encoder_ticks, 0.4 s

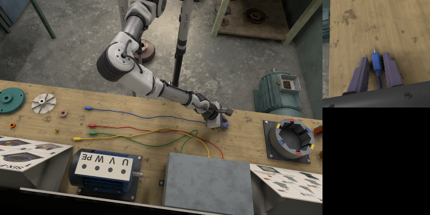R joints 13 99 -125 115 49 -13 -139, 570 393 16, -1 69 -72, 100 1 0, 25. Torso joints 674. Camera 966 106 854, -46 -2 -89, -12 99 4
2197,3172,622,3357,2608,1899,464,25,674

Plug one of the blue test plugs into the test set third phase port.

2197,3169,622,3355,2605,1898,464,0,674
